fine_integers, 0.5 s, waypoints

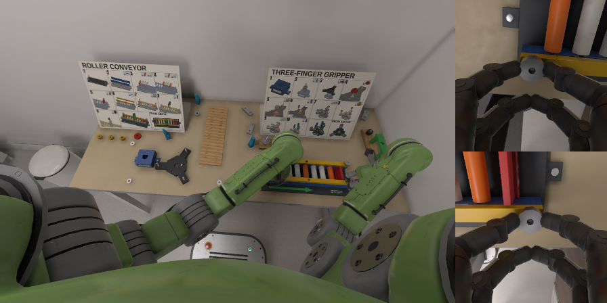R 373 -458 79, 0 0 -100, 3 -100 0, 18, tips 19 -17 146, 18 16 146, -18 5 142, -18 -5 142. L 371 -138 79, 0 0 -100, 7 -100 0, 18, tips 19 17 146, 18 -16 146, -18 -5 142, -18 5 142. Base. Camera 97 2 801, 47 4 -88, 8 -100 0
37253,-45830,7941,31405,518,-11,1753,1866,-1707,14559,1842,1646,14563,-1842,530,14189,-1842,-544,14184,37079,-13823,7861,31393,1106,-40,1751,1863,1712,14612,1842,-1639,14629,-1842,-534,14245,-1842,530,14244,0,0,0

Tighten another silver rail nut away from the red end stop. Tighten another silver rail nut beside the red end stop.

37250,-45835,7989,31411,519,4,2762,1866,-2242,14538,1842,2084,14596,-1842,951,14221,-1842,-965,14217,37086,-13757,7867,31397,1154,-33,3149,1862,2517,14649,1842,-2319,14644,-1842,-1691,14441,-1842,1687,14440,-3,3,-1
